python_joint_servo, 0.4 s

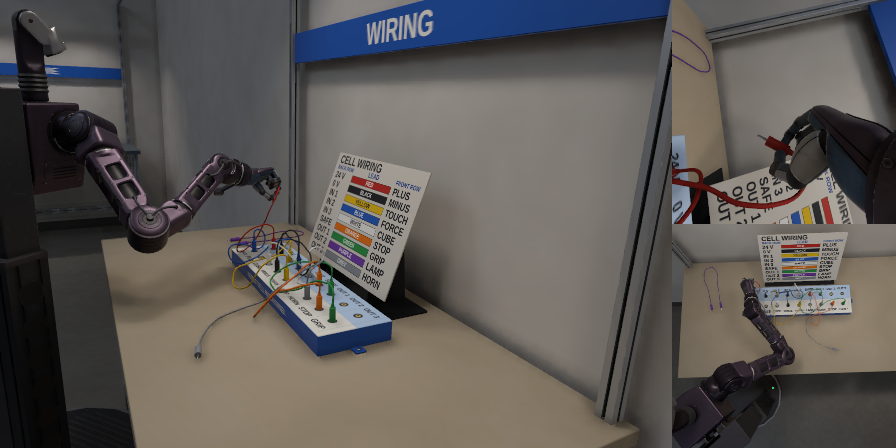R joints -23 44 42 126 21 -56 -4, 393 -511 206, 35 -63 -70, 90 2 43, 2, tips 16 28 90, 16 48 92, 6 38 52, -8 37 46, -18 35 42. Torso joints 691. Base. Camera -818 -1207 481, 89 38 -25, 40 -92 3
arm.servo_j([-0.403, 0.766, 0.733, 2.191, 0.368, -0.974, -0.068])
arm.gripper.move(0.002)
arm.move_thumb(0.016, 0.028, 0.090)
arm.move_index(0.016, 0.048, 0.092)
arm.move_middle(0.006, 0.038, 0.052)
arm.move_ring(-0.008, 0.037, 0.046)
arm.move_little(-0.018, 0.035, 0.042)
torso.move(0.691)
base.move(0.000, 0.000, 0.000)

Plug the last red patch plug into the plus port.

arm.servo_j([-0.769, 0.727, 0.876, 2.217, 0.456, -0.739, -0.389])
arm.gripper.move(0.000)
arm.move_thumb(0.016, 0.037, 0.087)
arm.move_index(0.017, 0.039, 0.087)
arm.move_ring(-0.009, 0.037, 0.046)
